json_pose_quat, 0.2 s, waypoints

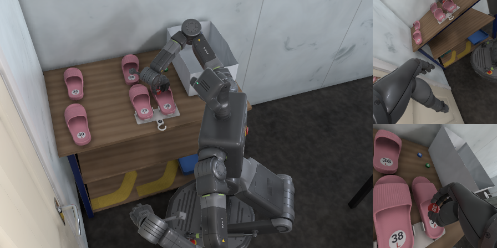R 390 -306 109, 1 0 -100, -22 -97 0, 21, tips 16 31 124, 21 65 125, 4 68 126, -12 60 122, -28 63 110. L 240 452 214, -1 2 -100, -56 83 2, 96, tips 15 11 123, 21 -105 125, 4 -104 125, -13 -105 121, -28 -103 103. Base. Camera 66 992 1487, 8 -63 -78, -98 -18 5
{"right": {"position": [0.390, -0.306, 0.109], "rotation": [0.002, 0.994, -0.113, 0.005], "gripper": 0.021, "thumb": [0.016, 0.031, 0.124], "index": [0.021, 0.065, 0.125], "middle": [0.004, 0.068, 0.126], "ring": [-0.012, 0.060, 0.122], "little": [-0.028, 0.063, 0.110]}, "left": {"position": [0.240, 0.452, 0.214], "rotation": [0.003, 0.290, -0.957, -0.011], "gripper": 0.096, "thumb": [0.015, 0.011, 0.123], "index": [0.021, -0.105, 0.125], "middle": [0.004, -0.104, 0.125], "ring": [-0.013, -0.105, 0.121], "little": [-0.028, -0.103, 0.103]}, "base": [0.000, 0.000, 0.000]}

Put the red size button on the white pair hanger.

{"right": {"position": [0.370, -0.251, 0.093], "rotation": [0.001, 0.992, -0.126, 0.000], "gripper": 0.006, "thumb": [0.017, 0.054, 0.115], "index": [0.021, 0.052, 0.121], "middle": [0.004, 0.057, 0.122]}, "left": {"middle": [0.004, -0.105, 0.125]}}
